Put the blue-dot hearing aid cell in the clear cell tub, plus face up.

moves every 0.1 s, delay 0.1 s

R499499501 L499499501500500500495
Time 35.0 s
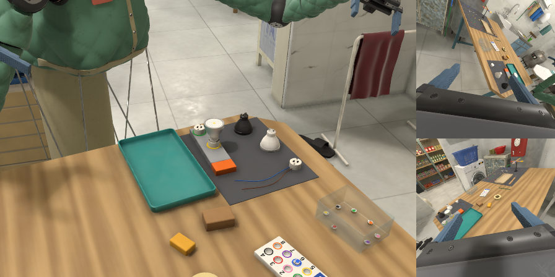C535 R413594426588533466464500407110e334692478 L610605532473540412408462511110e570645675

L496500493501499499500
L490502482503499499488
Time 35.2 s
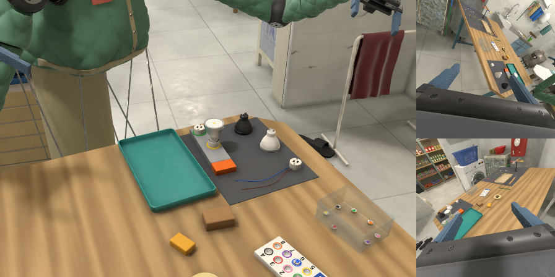C535 R413594426588533466464500407110e334692478 L610605531473540413408462510110e570645675

L484504469505498498500
L481507460507497497492
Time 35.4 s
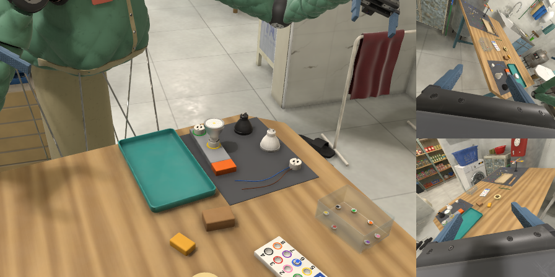C535 R413594426588533466464500407110e334692478 L606606524475544414407463508098e572644670

L478507454508497496500
L478507454508497496493
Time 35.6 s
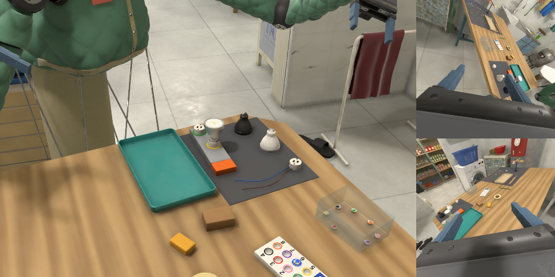C535 R413594426588533466464500407110e334692478 L603608517478549415407464504090e573643667

L478507455507497497500
L478507455507497497492
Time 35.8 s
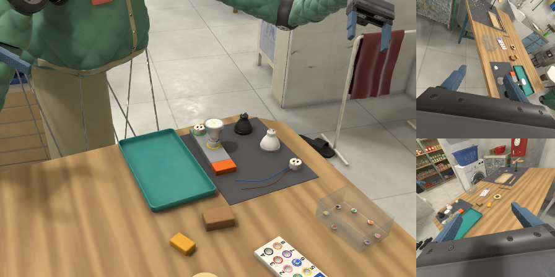C535 R413594426588533466464500407110e334692478 L597610504481555419406467499083e576641654

L479507456507497497500e505497453
L479507456507497497492e503496451
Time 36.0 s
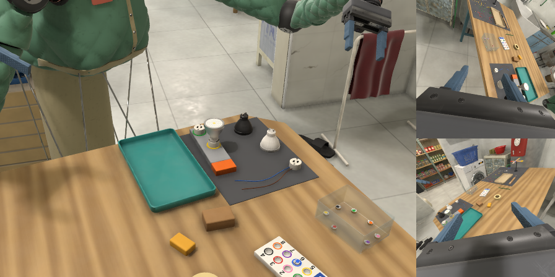C535 R413594426588533466464500407110e334692478 L592612494484560421405470496075e577640645

L478508455507497497500e502494450
L478507454507497496493e501492450
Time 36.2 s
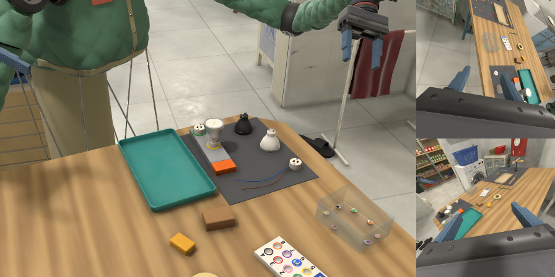C535 R412594426588533466464500407110e334692478 L588614484487564424404472492067e578638635

L478508455507497497500e499492449
L479508456507496497492e497492450
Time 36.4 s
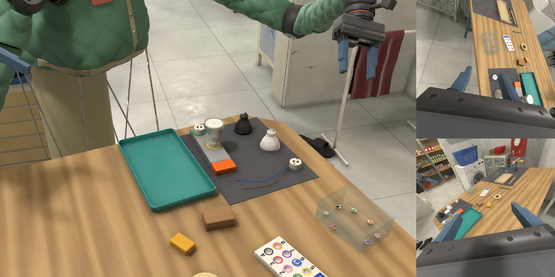C535 R412594426588533466464500407110e334692478 L584616476490568427404474490060e578638630

L479508456507497497500e494492449
L479508456506497497493
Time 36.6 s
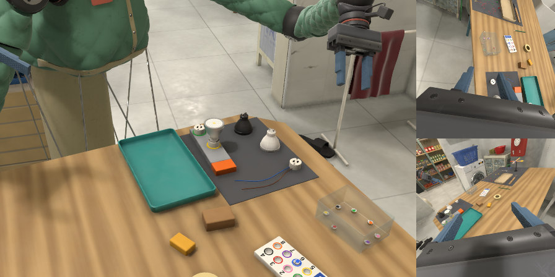C535 R412594426588533466464500407110e334692478 L580618466493572431404477486052e577636619

L479509456506497497500
L479510457506497497492
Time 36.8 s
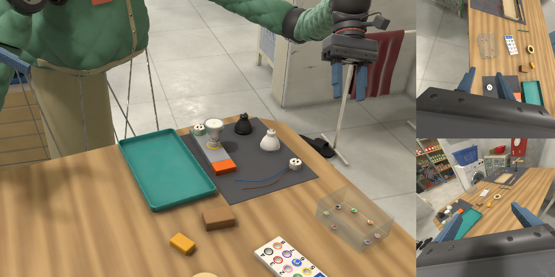C535 R412594426588533466464500407110e334692478 L574621454497576435404480482045e575633604

L479509456506497497500
L480510457506497497492
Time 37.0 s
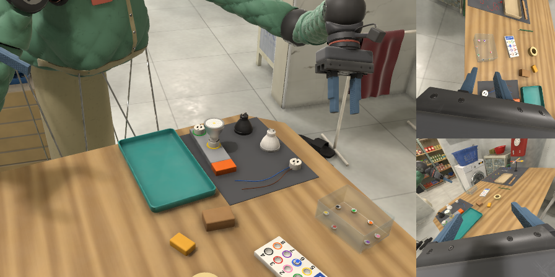C535 R412594426588533466464500407110e334692478 L571623446499578438404482480037e574631598

L478511456506498497500
L479512458506498497493
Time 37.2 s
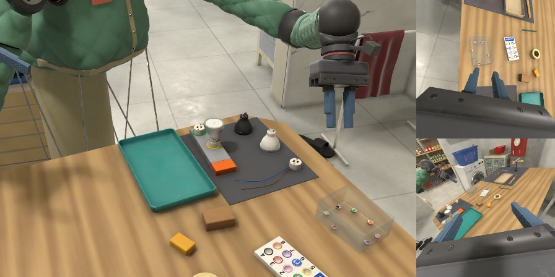C535 R412594426588533466464500407110e334692478 L566626436502581442404486477029e571628588

L479513457505498498500
L479514456505497498500
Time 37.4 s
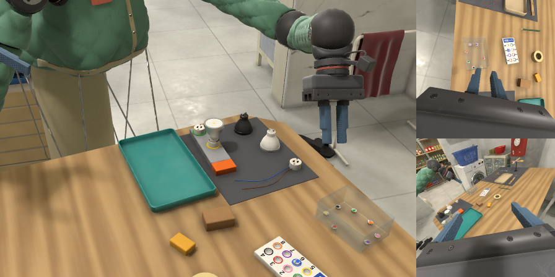C535 R412594426588533466464500407110e334692478 L560630424504584446404489475022e564624573

L480515457505497497500
L481516459505498497500e467491452
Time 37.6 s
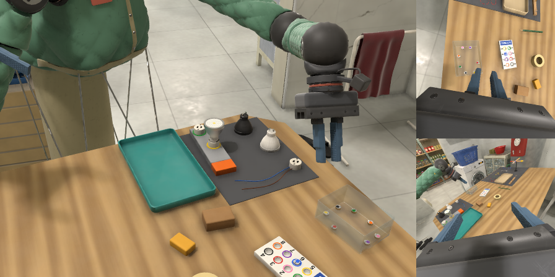C535 R412594426588533466464500407110e334692478 L556633415507586450404492472022e559621563

L480518458504498498500
L480520460504498498500
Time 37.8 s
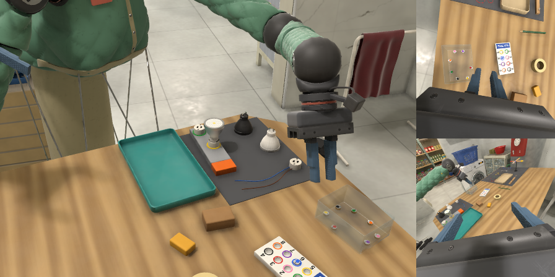C535 R412594426588533466464500407110e334692478 L552638405509588453405494471022e552620554

L481523462504498498500
L483526463504498498500
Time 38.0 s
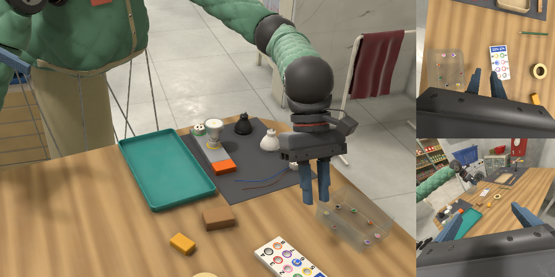C535 R412594426588533466464500407110e334692478 L549641398510589456405496470022e548618549

L485528468503499498500
L488527476502499498500
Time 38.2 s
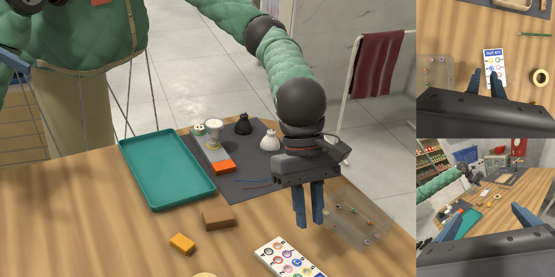C535 R412594426588533466464500407110e334692478 L545648390512590459405498469022e540616540

L493524486
L496517493
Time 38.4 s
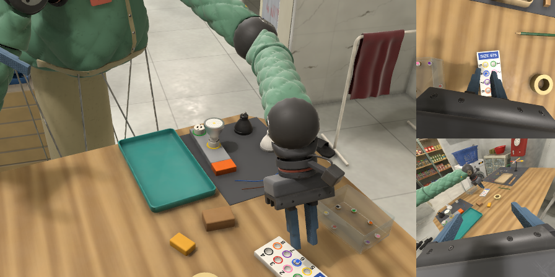C535 R412594426588533466464500407110e334692478 L542655385513591461405500468022e530615533

L498510498500500500500
L498503500
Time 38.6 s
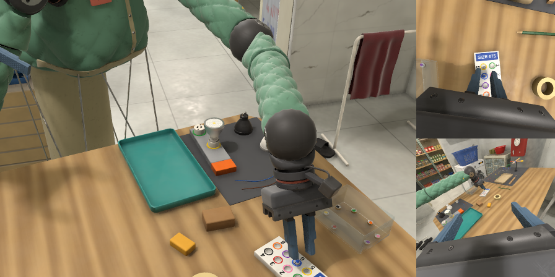C535 R412594426588533466464500407110e334692478 L542658384513591461405500468022e530616533

L499499501
hold
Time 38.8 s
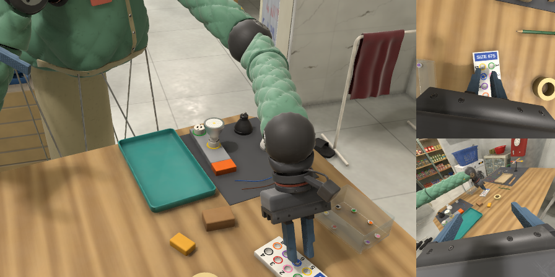C535 R412594426588533466464500407110e334692478 L542658383513591461405500468022e528616532

hold
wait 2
L500497503
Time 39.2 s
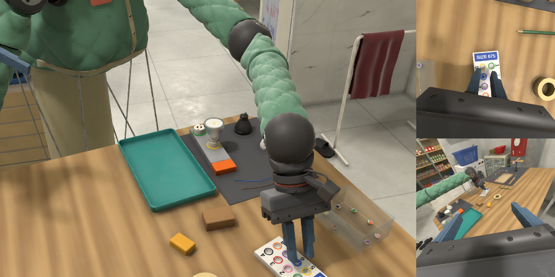C535 R412594426588533466464500407110e334692478 L542658383513591461405500468022e528616532

L500496504
hold
